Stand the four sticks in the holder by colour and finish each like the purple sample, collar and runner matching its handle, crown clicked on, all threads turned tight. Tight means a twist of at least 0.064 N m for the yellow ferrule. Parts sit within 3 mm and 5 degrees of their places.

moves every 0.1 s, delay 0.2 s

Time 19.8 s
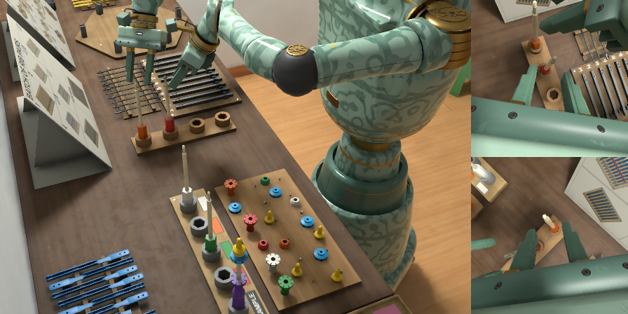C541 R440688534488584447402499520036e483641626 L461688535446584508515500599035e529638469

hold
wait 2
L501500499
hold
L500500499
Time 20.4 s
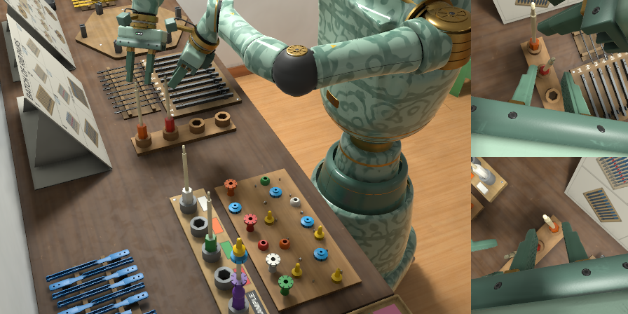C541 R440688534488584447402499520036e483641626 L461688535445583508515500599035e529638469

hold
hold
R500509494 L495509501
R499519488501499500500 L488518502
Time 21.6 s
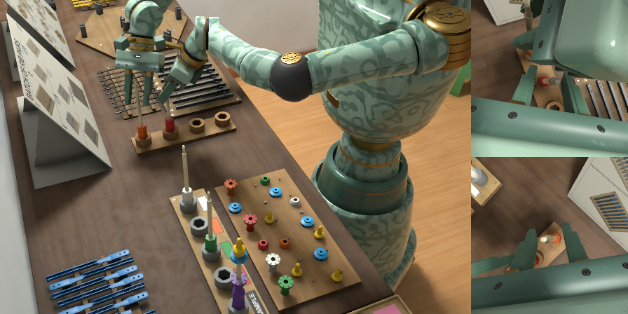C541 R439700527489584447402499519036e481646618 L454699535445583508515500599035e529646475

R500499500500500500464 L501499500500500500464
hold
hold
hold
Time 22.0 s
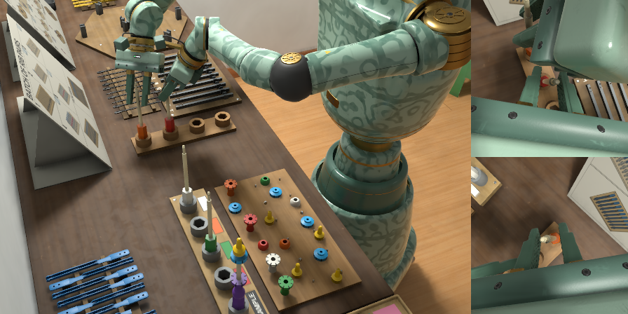C541 R439700527489584447402500519008e481646618 L454699535445583508515500599008e529646475

R501498500
R501493500 L501494500
R501486500 L501486500
R500475500 L500475499
R501468500500501500500 L501467498
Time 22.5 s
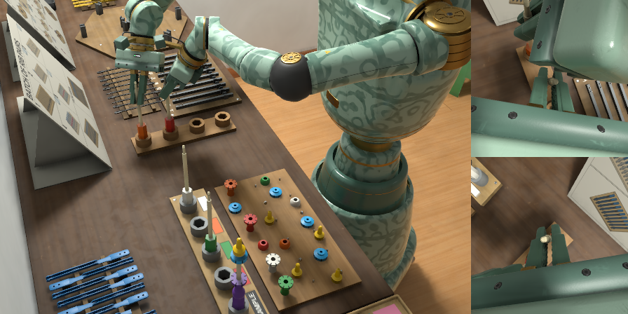C541 R439698527489584447402499519008e481645618 L454697536445583508515500599008e529644475

R506471498500506500500 L506471491500496500500
R510477497500512500500 L511479481500490500500
R513483496500515500500e500487504 L516485471500486500500e506482478
R516486495500515500500e500487502 L520488464500484499500
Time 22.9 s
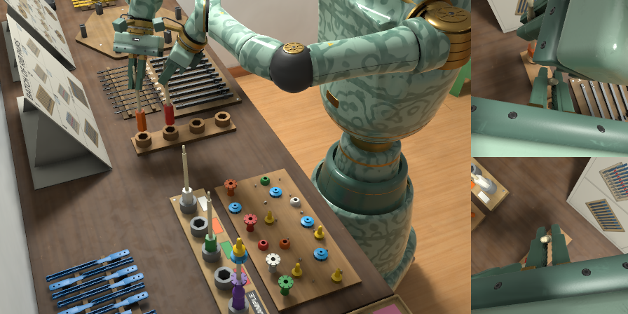C541 R440686527485584448404499526008e481639620 L455685533445583506510500600008e529637470

R519487494500515500500 L523491460500484499500
R520488495500515500500 L524494459500483499500
R519490495500515500500 L523498460500483499500
R517491495500515500500 L522500463500484499500
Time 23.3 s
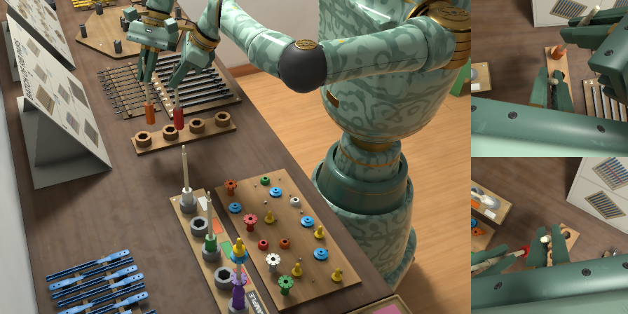C541 R447679524473584453413499548008e481634620 L464680517445583493487499599008e534630458

R514494496500512500500 L518501470500487499500
R510496498500507500500 L512502479499491500500
R505498500500503500500 L506502490499495500500
L502500498
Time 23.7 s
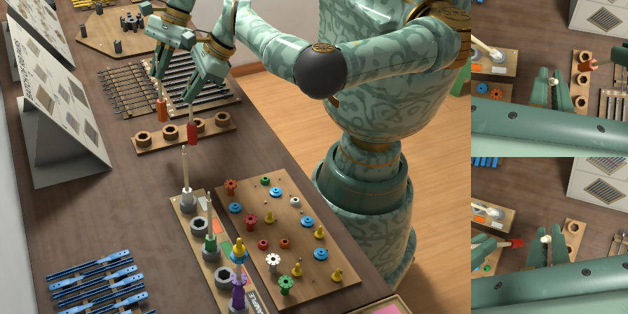C541 R454676522464584459424499565008e480631617 L473680502448583482466498594008e538627450

R501500500
hold
hold
B499505500
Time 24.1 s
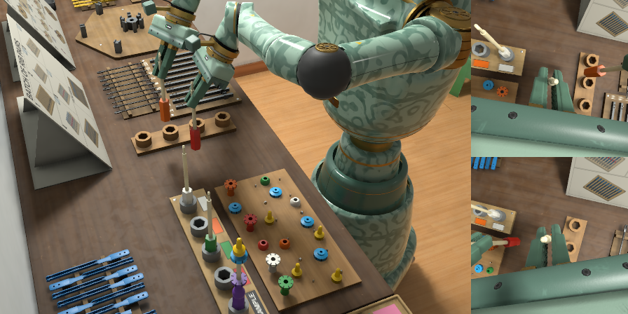C541 R455676522463583459425499566008e480631617 L474680501448583480463499593008e539626450

B498515500
L502500498 B496525500
B495533499
B494541499
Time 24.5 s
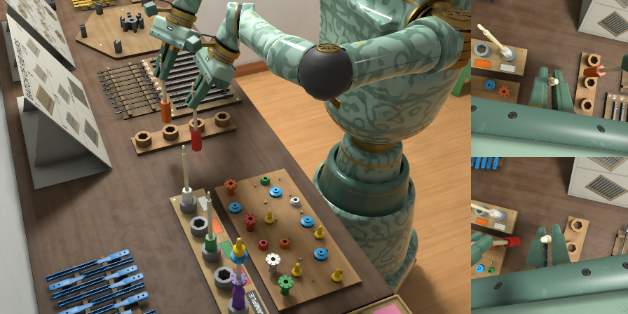C541 R457676519463583459425499566008e483631611 L476680497448583480463499593008e542626444

B493548499
R501499499 B492551499
B492554499
B492554499
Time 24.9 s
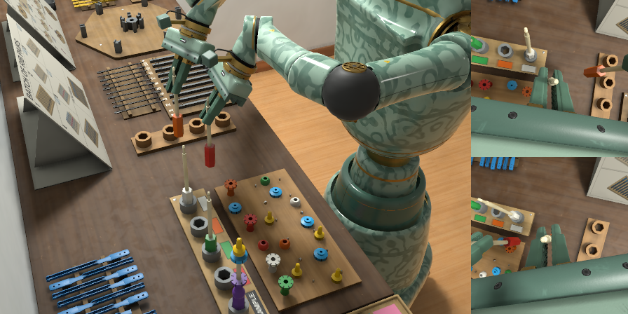C541 R467676503463583459425499566008e494631594 L486681481448583480464499593008e552626427

B492550499
B493547499
B494540499
B495533499
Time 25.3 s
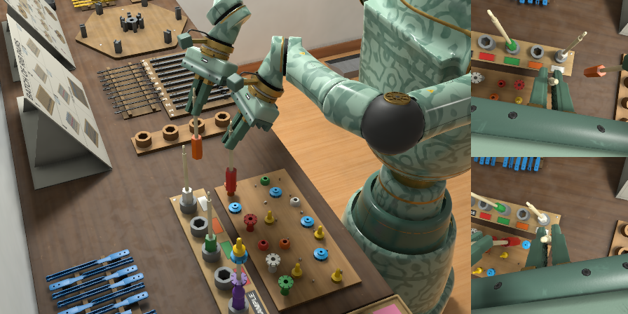C541 R479676483463584460425499566008e506631575 L498681461448583481464499593008e564626408

B496524499
B498513500
hold
hold
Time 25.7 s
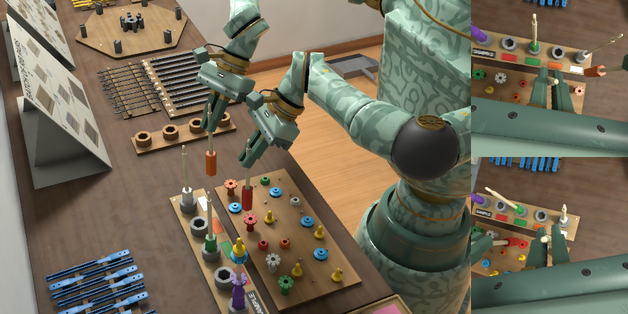C541 R486676472463584460425499567008e512631566 L505681450448583481464499593008e569626398

hold
hold
R499503494 L499501493
R496508487 L495503485
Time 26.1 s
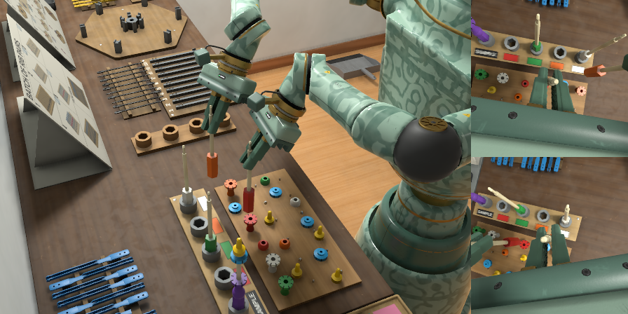C541 R486676472463584459425499567008e512631566 L505681450448583481464499593008e569626398

R492513478 L490505474
R490516470 L487507465
R489518467500500500500 L486508460
R490518469 L486508459
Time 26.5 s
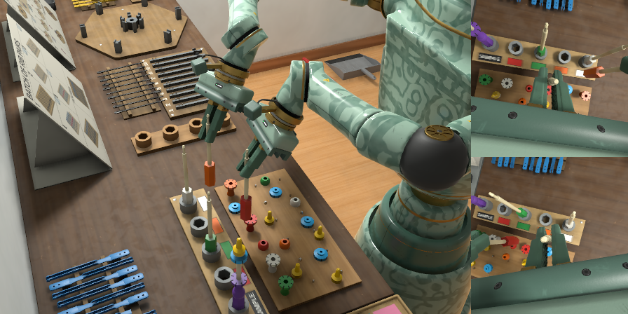C541 R483680465463584460425499566008e511634556 L501683441448583481464499593008e573630393

R492514476 L486507460
R495508484 L487507463
R498503493 L490505471
R500500498 L494503481
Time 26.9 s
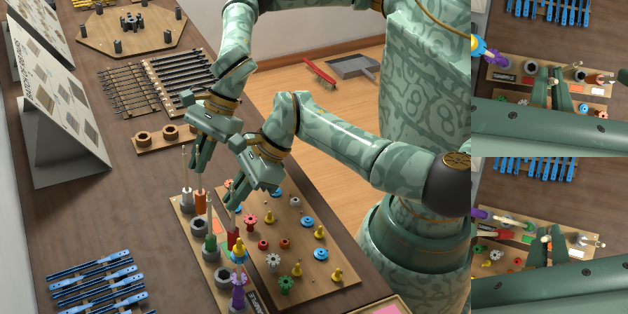C541 R479688452464584460425499566008e511638545 L495686423448584481464499593008e578635386

L497501491
hold
L501499501500499500500
L501499501
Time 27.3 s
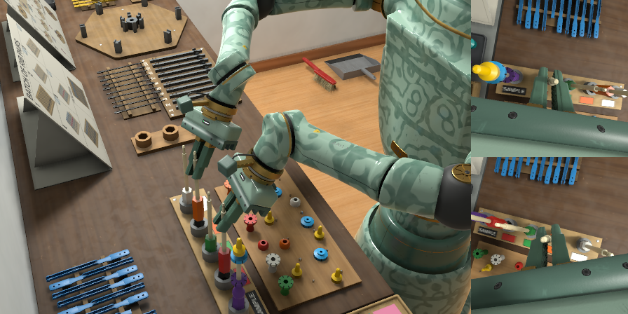C541 R478688451463584460425499566008e511639544 L492688416448583481464499593008e580636385

hold
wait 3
R501498501 L501499501
hold
R501499500
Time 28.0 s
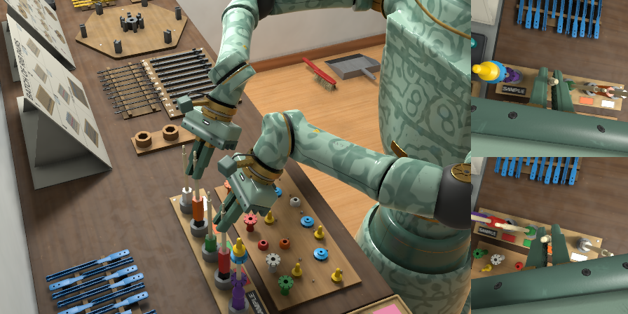C541 R478688451463584460425499566008e511638544 L493688416449583480463499593008e579636385

hold
hold
R501501500 L500500500
R501503500 L500502501
R500504500 L501504501
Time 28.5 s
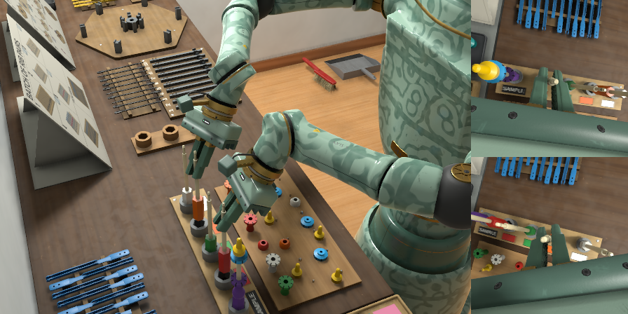C541 R479688451463584460425499566008e511639544 L493688416449583480463499593008e579636385

R500504501 L501505500
R501505501 L501505500
R501505500 L500505500
R501505500 L500504500
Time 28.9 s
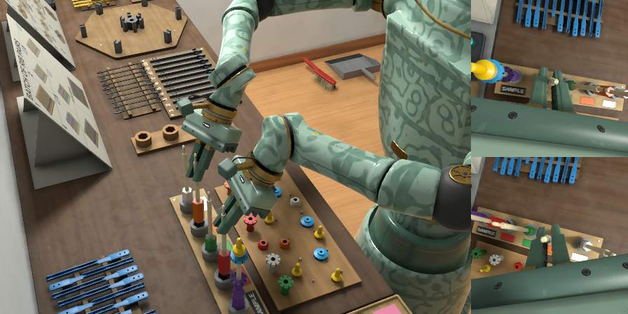C541 R479691451463584460425499566008e511640544 L493691416449584480463499593008e579637385

R501505501 L500505500
R500505501 L501505501
R500505500 L501505501
R501505500 L501505500
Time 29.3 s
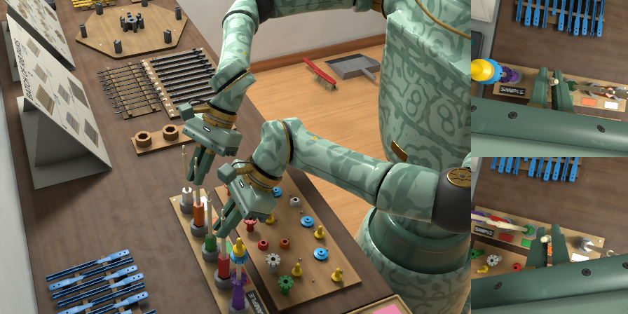C541 R478693451463584460425499567008e511641544 L492693416449583480463499593008e579638385

R501505500 L501506500
R501505500 L501504501
R501505500 L501504501
R501505500 L501505501
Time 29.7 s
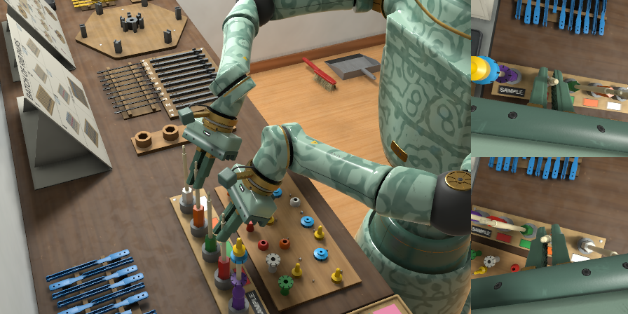C541 R478696451463584460425499566008e512643544 L492695416448583480463500593008e579640385

R501505500 L501505500
R501504500 L501505500
R501504500 L501505500
R501503500 L501503501
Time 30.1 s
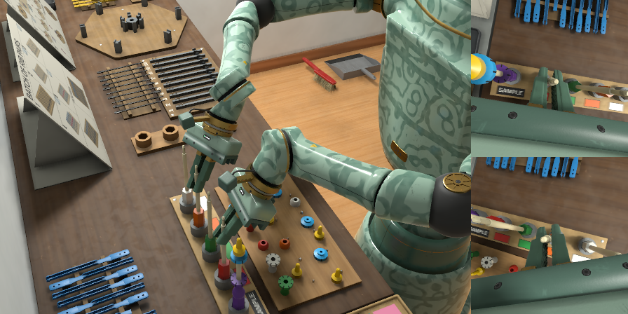C541 R478698451463584460425499567008e512644544 L492698416448583480463500593008e579641386

hold
hold
R501499500500500499528 L501499500500500499528
R501499500500500500500
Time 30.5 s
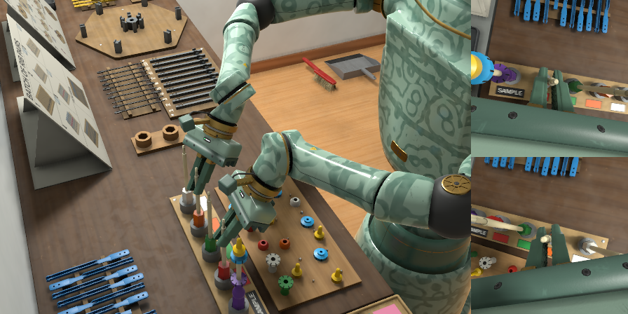C541 R478699451463584460425499567008e512645544 L492699416448583480463500593008e579642386

hold
R500500501
R500500501 L500500500
R504501504500498500500 L504503502
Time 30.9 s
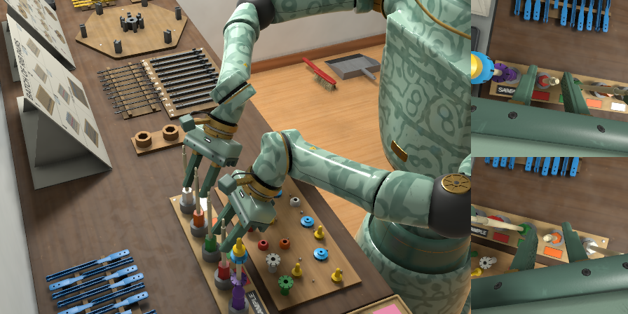C541 R479699451463584460425499566036e512645544 L493699416449584480463500593036e579642386

R510504510500496499500 L512507505
R520509518500492499500 L520513511
R531514523501488500500 L527521518501499499500
R539516523501486500500 L530526525501499498500
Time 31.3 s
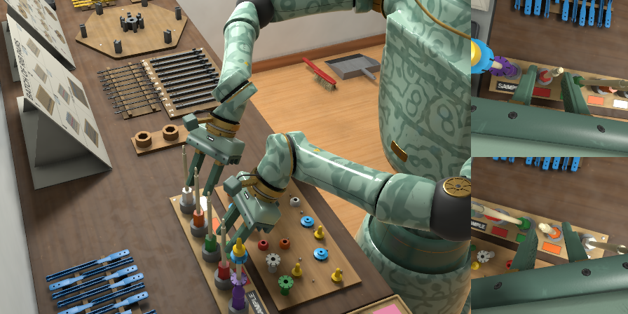C541 R483702455466584458421499561036e512646550 L497702418449584480463500593036e580643385

R543517521501485499500 L529527529501499498500
R545518519501485499500 L525526532501498498500
R547518517501485499500e504505519 L522526534
R548517516501484499500 L517521529500499498500
